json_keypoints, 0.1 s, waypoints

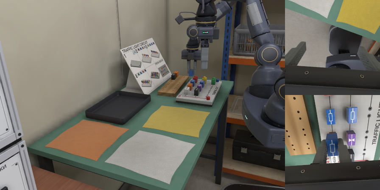R 422 -309 131, 1 0 -100, -98 20 -1, 21. L 369 210 322, 0 0 -100, 0 -100 0, 110. Base. Camera 390 1112 550, 21 -91 -37, -98 -20 -4
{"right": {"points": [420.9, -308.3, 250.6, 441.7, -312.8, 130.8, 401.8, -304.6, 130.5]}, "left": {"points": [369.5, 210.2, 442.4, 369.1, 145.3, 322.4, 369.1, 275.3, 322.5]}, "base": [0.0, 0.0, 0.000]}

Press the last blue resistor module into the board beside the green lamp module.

{"right": {"points": [343.5, -324.8, 250.6, 353.2, -327.2, 130.6, 333.7, -323.0, 130.6]}, "left": {"points": [369.1, 210.2, 442.5, 368.9, 145.3, 322.5, 368.9, 275.3, 322.6]}, "base": [-0.1, 0.0, 0.000]}
